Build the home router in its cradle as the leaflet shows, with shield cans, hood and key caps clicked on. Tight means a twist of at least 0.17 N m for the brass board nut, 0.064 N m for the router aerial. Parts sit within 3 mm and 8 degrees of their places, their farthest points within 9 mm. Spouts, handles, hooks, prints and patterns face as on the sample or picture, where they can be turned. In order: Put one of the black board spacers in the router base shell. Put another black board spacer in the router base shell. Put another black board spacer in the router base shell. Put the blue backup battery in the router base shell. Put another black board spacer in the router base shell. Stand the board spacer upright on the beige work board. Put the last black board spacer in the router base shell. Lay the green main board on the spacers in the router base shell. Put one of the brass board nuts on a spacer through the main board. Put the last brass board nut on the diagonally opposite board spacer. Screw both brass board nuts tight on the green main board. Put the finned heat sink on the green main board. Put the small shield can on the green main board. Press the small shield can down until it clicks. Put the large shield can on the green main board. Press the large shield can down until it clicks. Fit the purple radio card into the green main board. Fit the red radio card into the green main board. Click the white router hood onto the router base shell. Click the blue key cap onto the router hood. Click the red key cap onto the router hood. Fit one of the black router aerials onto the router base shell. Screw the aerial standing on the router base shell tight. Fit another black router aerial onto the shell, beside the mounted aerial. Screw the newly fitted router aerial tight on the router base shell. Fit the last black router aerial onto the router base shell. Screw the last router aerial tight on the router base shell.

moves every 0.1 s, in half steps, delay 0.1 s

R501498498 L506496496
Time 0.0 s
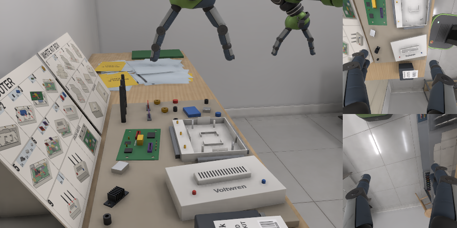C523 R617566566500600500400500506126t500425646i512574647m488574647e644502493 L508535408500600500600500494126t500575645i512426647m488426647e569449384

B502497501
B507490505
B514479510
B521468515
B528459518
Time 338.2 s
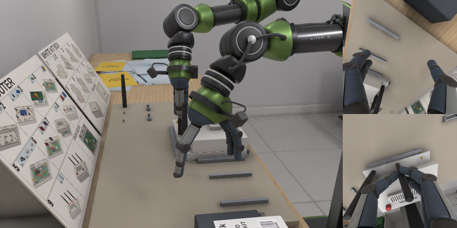C523 R503584452505599514526485595003t500489645i512508646m488510646e579510503 L516585389500600500415500447122t500570645i512431646m488431646e616517410

R497500505498608504500
R500500504498562504500
hold
hold
hold
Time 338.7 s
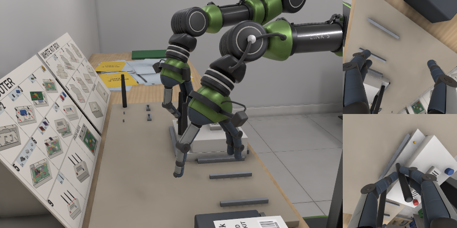C523 R503584452510599510568486572003t500489645i512508646m488510646e582511504 L516585389500600500415500447122t500570645i512431646m488431646e616517410

R502498501500500500500
hold
hold
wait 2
R503500504501498503500t500511496i500493497m500491497
R503500504501496503500t500504498i500499498m500497498
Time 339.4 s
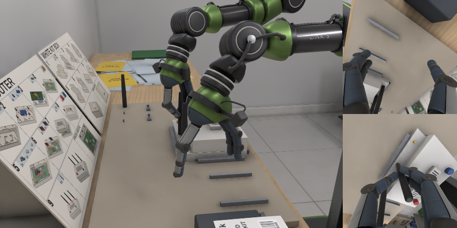C523 R503584452511599510568486572003t500489645i512508646m488510646e582511504 L516585389500600500415500447122t500570645i512431646m488431646e616517410

R503500504501490503500t500496500i500506500m500504500
R503500504501478503500t500494501i500508500m500506500
R504500502501442503500t500494501i500508501m500506500
R504500500500402500500t500495501
R504500500500370500500t500498500i500502500
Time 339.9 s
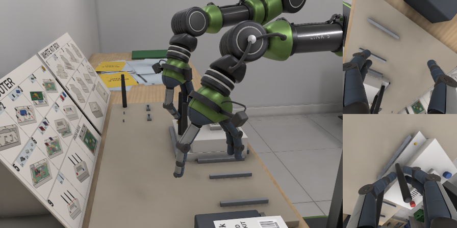C523 R504584453507599513552485584016t500483645i512516646m488516646e581511504 L516585389500600500415500447122t500570645i512431646m488431646e616517410

R503500499500358500500
R504500500498354499500t500501500i500499500
R504498500498352499500
R505500503498352499500m500499500
R505500503500352500500
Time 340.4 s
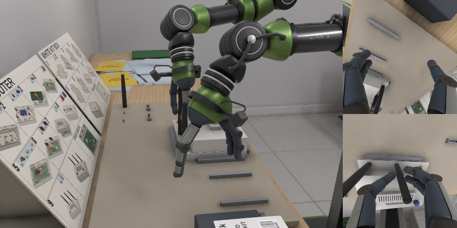C523 R504585453492599513452485586018t500482645i512517646m488517646e573508501 L516585389500600500415500447122t500570645i512431646m488431646e616517410

R505500504501352498500
R505500504501352498500
R504500506501352498500
R502500505501354498500
R502498505503354499500
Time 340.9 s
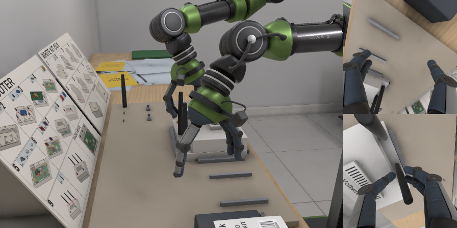C523 R504585453485599499401485496017t500482645i512516646m488516646e567503495 L516585389500600500415500447122t500570645i512431646m488431646e616517410

R500500504503354499500
R500500504503352499500
R498500504501352498500
R498500504500352500500
R499500502500352500500
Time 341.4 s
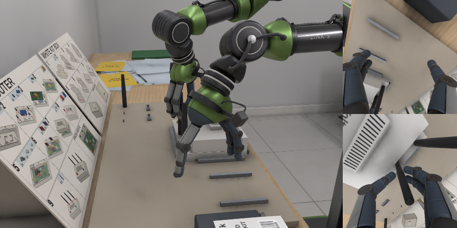C523 R504586454494599487458486410017t500482645i512516646m488516646e569503492 L516585389500600500415500447122t500570645i512431646m488431646e616517410

R499500502502352501500
R497500501502352501500
R498500499502352501500
R498500499501352503500
R501500498501352503500
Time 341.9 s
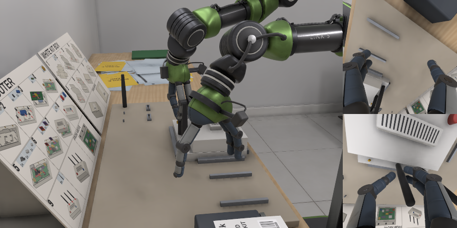C523 R503586453509599489562486422017t500482645i512516646m488516646e577508497 L516585389500600500415500447122t500570645i512431646m488431646e616517410

R501500498501354503500
R501500498500358500500
R499500497500364500500
R498500499499396502500
R497500501498440504500
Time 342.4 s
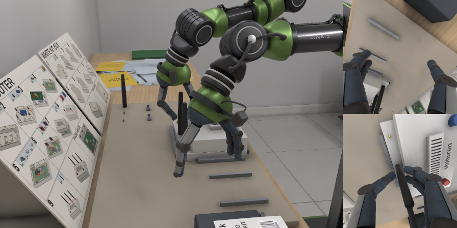C523 R503586453515599501599485507017t500482645i512516646m488516646e582511502 L516585389500600500415500447122t500570645i512431646m488431646e616517410

R501500503
hold
hold
R502498501
hold
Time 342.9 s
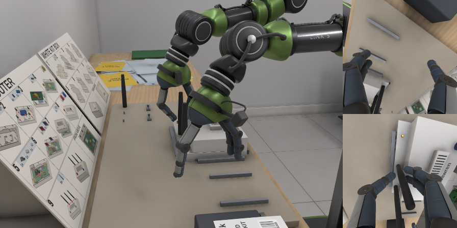C523 R503586453513599504594487532017t500482645i512516646m488516646e583511503 L516585389500600500415500447122t500570645i512431646m488431646e616517410

hold
hold
hold
R503498504
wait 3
R503500499500502500500t500502500i500499500m500499500
R501500498500506500500t500505500i500495500m500496500
R501498498500514500500t500505500
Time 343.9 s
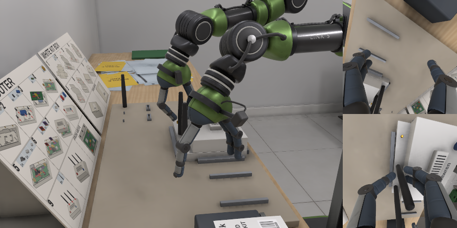C523 R503586453513599504594487531014t500484646i512515647m488515646e583511503 L516585389500600500415500447122t500570645i512431646m488431646e616517410

R502498501500530500500t500505500i500495500m500496500
R503498504500566500500t500505500i500495500m500500501
R503500504501602498500t500501500i500499500m500499500
R504500506500630500500t500505497i500497498m500496498
R504500506502642501500t500510495i500494497m500492497
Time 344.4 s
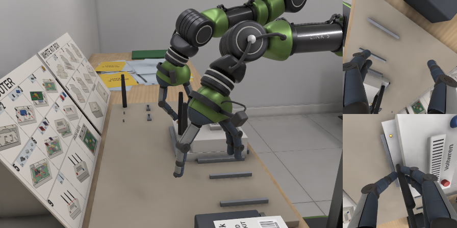C523 R503586453514599497597486479007t500487646i512511646m488513647e581510500 L516585389500600500415500447122t500570645i512431646m488431646e616517410

R505498504502646501500t500514493i500492496m500491496
R505498504502648501500t500513494
R505498503502648501500
R505496503500646500500t500512495
R506496501500646500500
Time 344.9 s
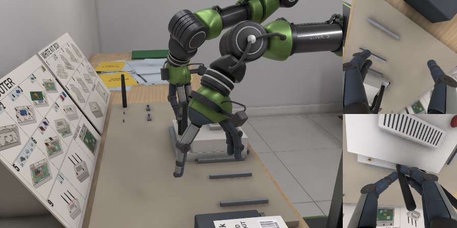C523 R504587454503599487526486405005t500489645i512510646m488511646e573506494 L516585389500600500415500447122t500570645i512431646m488431646e616517410

R506496501500646500500
R505496498500646500500
R505496498498646499500
R504496497498648499500
R504496497498648499500
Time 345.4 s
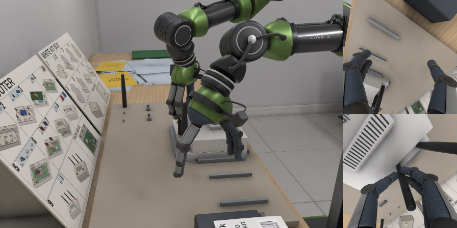C523 R504587453489599491428486432005t500489645i512510646m488511646e567502492 L516585389500600500415500447122t500570645i512431646m488431646e616517410

R502496496498648499500
R500496496498648499500
R500496496498648499500
R499496497497648501500
R497496496497648501500
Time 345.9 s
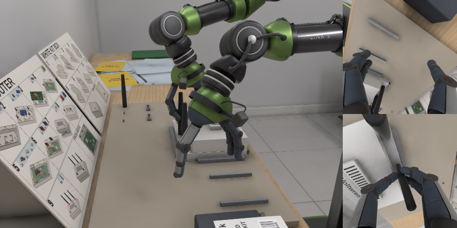C523 R505587452487599507406485532005t500489645i512510645m488511646e567503496 L516585389500600500415500447122t500570645i512431646m488431646e616517410

R496498498496648503500
R496498498496648503500
R496496500496648503500
R495496502496648503500
R496498503498648504500
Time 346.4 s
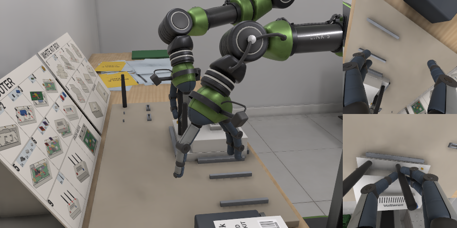C523 R504587452499599515486485598005t500488645i512510645m488511646e576509502 L516585389500600500415500447122t500570645i512431646m488431646e616517410

R496498505498646504500
R497496505498640504500
R498496504498602504500
R499496502498558504500
hold
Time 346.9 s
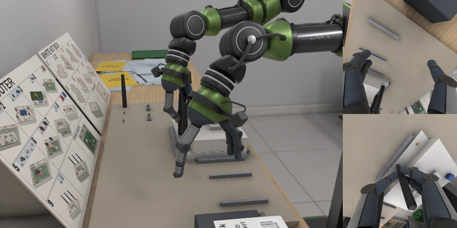C523 R503587452510599511564485575004t500488645i512510645m488511646e581511504 L516585389500600500415500447122t500570645i512431646m488431646e616517410

hold
hold
R502498501500498500500t500510496i500494498m500494498
R502498501500496500500t500504498i500497499m500498499
R502496501500490500500t500499500i500501500m500501500
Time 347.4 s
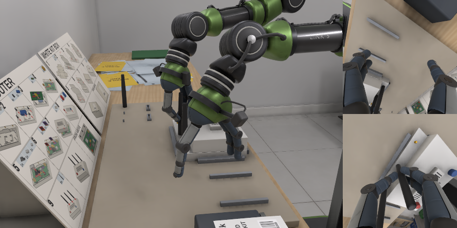C523 R503587452510599511568485572005t500488645i512510646m488511646e582511504 L516585389500600500415500447122t500570645i512431646m488431646e616517410

R504496502500478500500t500498500i500502500m500502500
R504498502500442500500t500497500i500503500m500503500
R506498501500402500500i500503500m500503500
R506498501500372500500t500498500
R507498499498358499500m500501500
